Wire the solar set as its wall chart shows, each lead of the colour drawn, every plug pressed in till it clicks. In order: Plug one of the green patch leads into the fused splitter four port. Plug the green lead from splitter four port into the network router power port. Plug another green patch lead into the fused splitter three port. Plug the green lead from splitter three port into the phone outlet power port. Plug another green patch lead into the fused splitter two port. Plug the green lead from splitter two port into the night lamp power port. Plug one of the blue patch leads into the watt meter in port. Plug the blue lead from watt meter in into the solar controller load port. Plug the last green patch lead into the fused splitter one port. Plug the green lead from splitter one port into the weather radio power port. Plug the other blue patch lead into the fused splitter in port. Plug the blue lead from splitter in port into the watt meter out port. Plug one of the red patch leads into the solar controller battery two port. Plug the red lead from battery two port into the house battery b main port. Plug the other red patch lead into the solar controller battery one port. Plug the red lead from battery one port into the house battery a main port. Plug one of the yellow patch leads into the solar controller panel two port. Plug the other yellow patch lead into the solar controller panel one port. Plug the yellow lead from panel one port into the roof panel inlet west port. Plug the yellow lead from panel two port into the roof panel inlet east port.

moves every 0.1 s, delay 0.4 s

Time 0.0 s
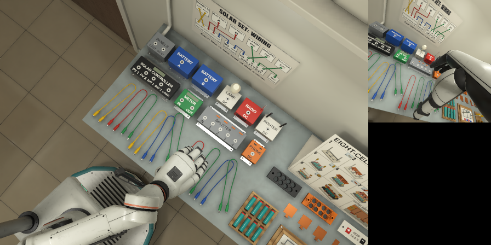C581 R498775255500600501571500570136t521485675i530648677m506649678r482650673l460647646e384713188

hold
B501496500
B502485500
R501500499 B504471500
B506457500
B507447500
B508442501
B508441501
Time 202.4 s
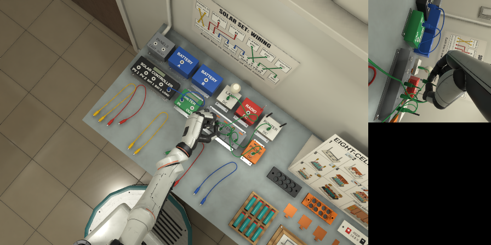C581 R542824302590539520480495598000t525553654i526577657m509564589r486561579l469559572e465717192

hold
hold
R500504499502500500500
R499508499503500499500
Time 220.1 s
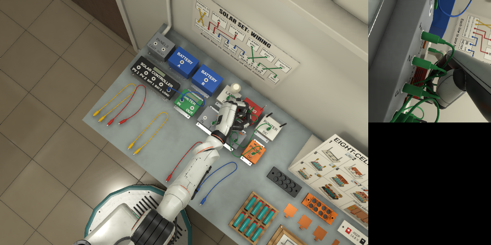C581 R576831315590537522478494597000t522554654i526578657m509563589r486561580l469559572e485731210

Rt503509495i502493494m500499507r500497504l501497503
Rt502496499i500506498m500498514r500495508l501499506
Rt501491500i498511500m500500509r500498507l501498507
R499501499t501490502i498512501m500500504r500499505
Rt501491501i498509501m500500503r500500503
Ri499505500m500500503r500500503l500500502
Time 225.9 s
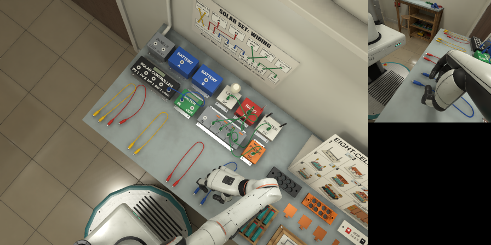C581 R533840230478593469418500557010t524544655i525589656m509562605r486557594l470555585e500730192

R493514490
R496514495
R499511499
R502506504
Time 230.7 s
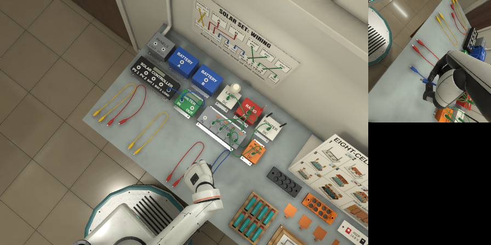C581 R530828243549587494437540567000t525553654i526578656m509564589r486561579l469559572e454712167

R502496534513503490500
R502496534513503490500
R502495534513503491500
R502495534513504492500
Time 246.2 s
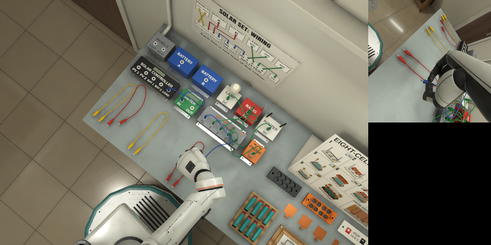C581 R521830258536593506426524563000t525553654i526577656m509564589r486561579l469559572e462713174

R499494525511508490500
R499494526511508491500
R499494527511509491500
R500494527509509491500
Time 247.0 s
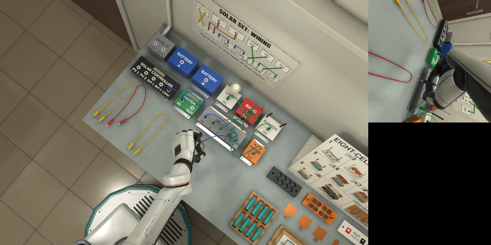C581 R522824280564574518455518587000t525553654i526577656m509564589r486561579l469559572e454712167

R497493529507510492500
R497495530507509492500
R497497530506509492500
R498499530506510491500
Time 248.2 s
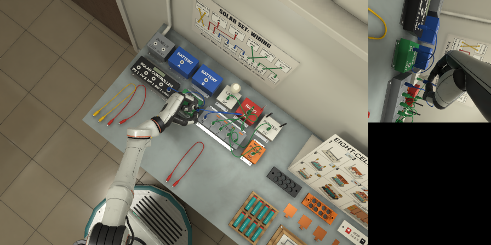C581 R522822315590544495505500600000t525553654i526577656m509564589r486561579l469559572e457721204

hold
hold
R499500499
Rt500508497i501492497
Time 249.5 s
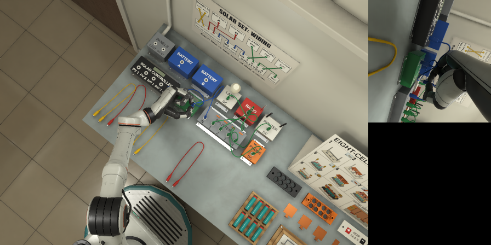C581 R517830320593535488513500599000t524552655i526577657m509564589r486561579l469559572e454731220

R500504498t501509496i502492496
R500504498t501510496i502491495
R500503499t501509496i502491496
R500503499t501507496i501492496
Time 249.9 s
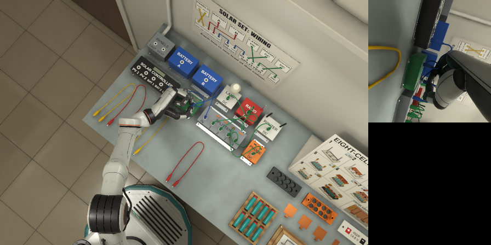C581 R517833321593536489513495599000t524552655i526577657m509564589r486561579l469559572e454733222

Rt501509496i501491496
Rt502510496i502490495
Rt502511495i502489494
Rt502513494i502488493
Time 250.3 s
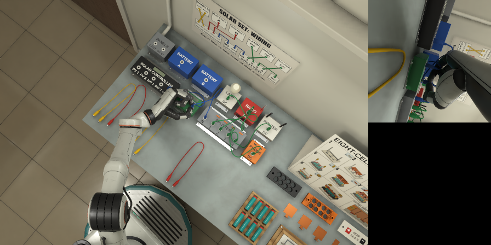C581 R517834321593536489513495599000t524553655i527577657m509564589r486561579l469559572e454734223

hold
hold
R500502499t503515493i503486492m500500501
R500504498t504522488i505480487r500500501l500500501
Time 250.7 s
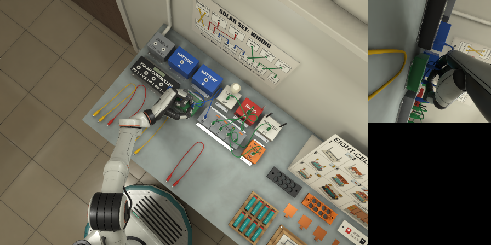C581 R517835321593536489513495599000t524552655i527577657m509564589r486561579l469559572e454734223

R500508498t504523487i505479486
R500511497r499500500
R500512497l501500500
R500513497
hold
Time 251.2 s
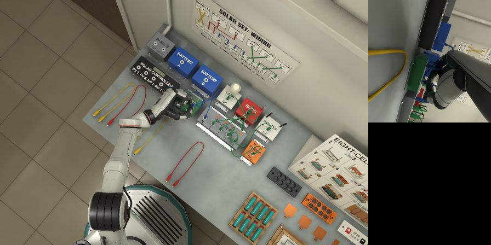C581 R517835321593536489513495599000t523553655i526577657m509564589r486561579l469559572e454734224

hold
R501504498
R501500499
R501500499
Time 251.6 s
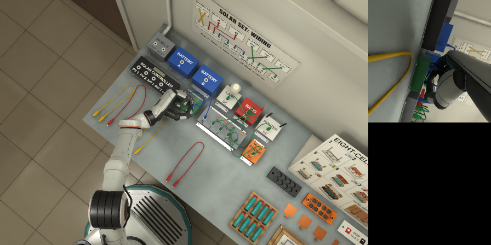C581 R517837321593536490513494599000t522553654i526577657m509564589r485561580l469559573e454735225

R501500499
hold
hold
R501500499500500500500
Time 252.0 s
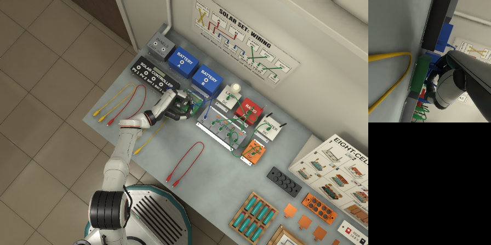C581 R517837321593536490513495599000t522553655i526577657m509564589r485561580l469559573e454735224

hold
Rt505520489i504481487
R500501500t503509495i502493494m500501504r500500504l500500503
Rt502496500i499507498m500496510r501495508l502496507
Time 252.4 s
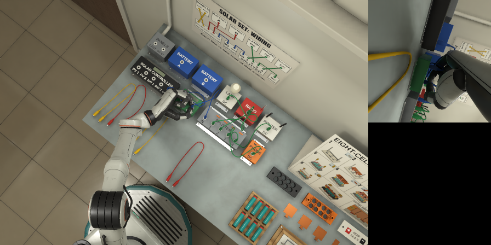C581 R517837321593536490513495599000t522553655i526577657m509564589r485561580l469559573e454735224

Rt502491501i498512499m500496513r500498507l502495508
R500501499t502490502i498513501m499499510r500499504l501498507
Rt500494500i499507501m499502507r500500503l500500505
Rt500499499i500501500m500501505r500500503
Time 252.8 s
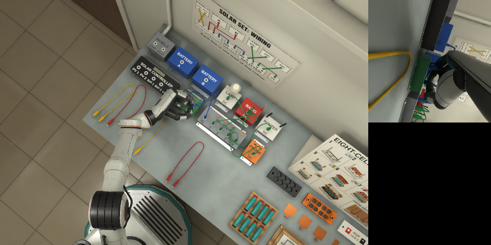C581 R517837321593536490513495599000t523553655i527577657m509564591r485560581l469559573e454735224

Rm500501504r500500503
Rt500501500m500501500r500500503
Ri500499500m500500498
Rr500500502
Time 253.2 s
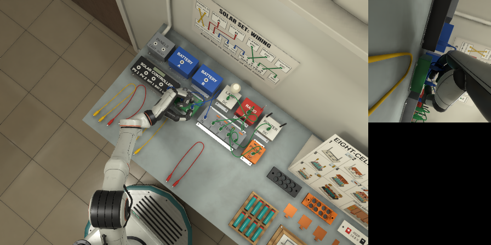C581 R517838321593536490513495599011t525543655i525590656m509562605r486558589l470555583e454735225

hold
R498497499
R496495499
R493491500
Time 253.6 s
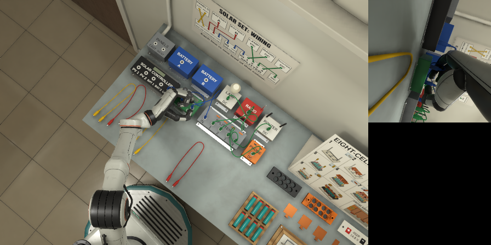C581 R517838321593536489513495599010t525544655i525589656m509562606r486557593l470555584e454735225

R490488500
R490481500502499501500
R493473499504498503500
R494470498506496508500
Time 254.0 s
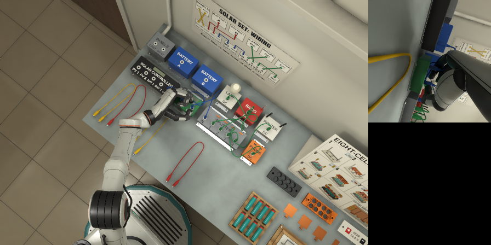C581 R516837321593536489513495599010t525544655i525589656m509562606r486557594l470555584e453734224

R492473496507494512500
R487479495506492515500
R482486494505491516500
R479490494504490515500
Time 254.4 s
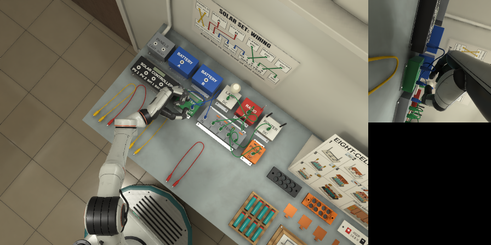C581 R512829321592538492512492599010t525544655i525589656m509562606r486557594l470555584e452730219

R478494493502490516500
R478496493501490516500
R476497493501489517500
R476499493500489517500
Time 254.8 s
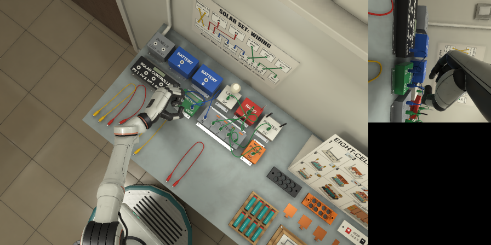C581 R506821321583556506503485599010t525544655i525589656m509562606r486557594l470555584e454721203

R477500494499490517500
R477500495498490517500
R476501494498490517500
R476502495497490517500
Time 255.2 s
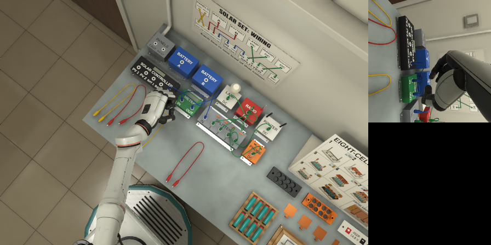C581 R495820319566573520491482598010t525544655i525589656m509562606r486557594l470555584e454716190

R478503495495491516500
R478503496494491516500
R478504496493491516500
R478504497493490516500
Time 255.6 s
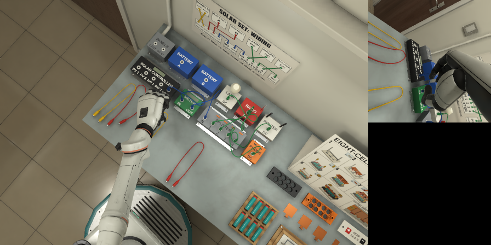C581 R483821317543586526480481596010t525544655i525589656m509562606r486557594l470555584e455714183

R478505497492490515500
R479507498491491515500
R480509498490491515500
R482511499489492515500
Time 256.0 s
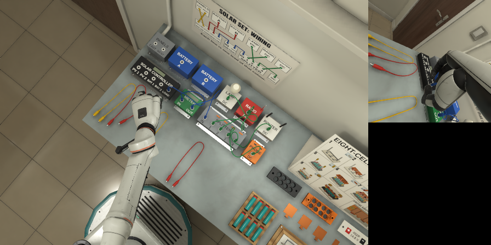C581 R472823315519595523471483594010t525544655i525589656m509562606r486557594l470555584e456714184

R484513499488492514500
R486517500488492514500
R489519501488493514500
R491521501488494512500
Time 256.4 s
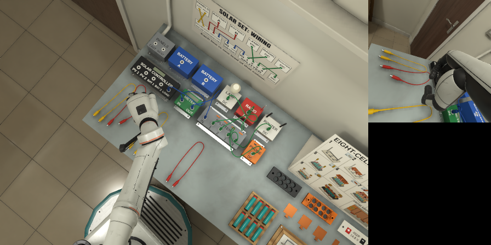C581 R461827314496599511460488591010t525544655i525589656m509562606r486557594l470555584e459716191

R492521500490496509500
R493517499493497507500
hold
R499501499499500501500
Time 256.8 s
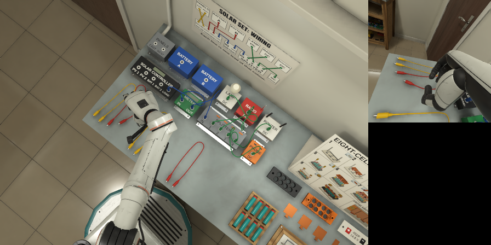C581 R453833313477597492451495587010t525544655i525589656m509562606r486557594l470555584e464723206

hold
hold
R495501496500501500500
R489503492
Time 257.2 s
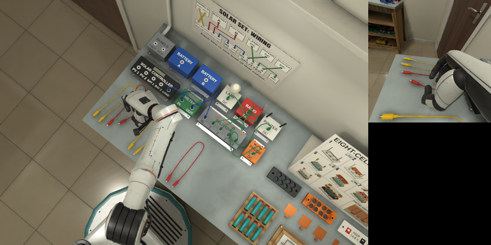C581 R450840313468593480447500585010t525544655i525589656m509562606r486557594l470555584e467729215

R483506489501502500500
R482508488
R485512489500502500500
R491514493
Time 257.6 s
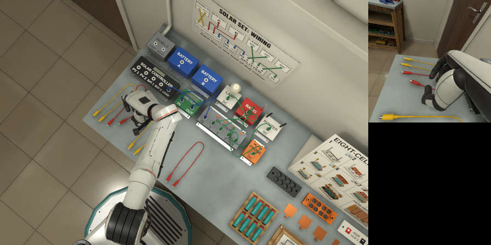C581 R449840312468593480448500585010t525544655i525589656m509562606r486557594l470555584e467729215

R496514496
R498512497
R499509498
R500506499
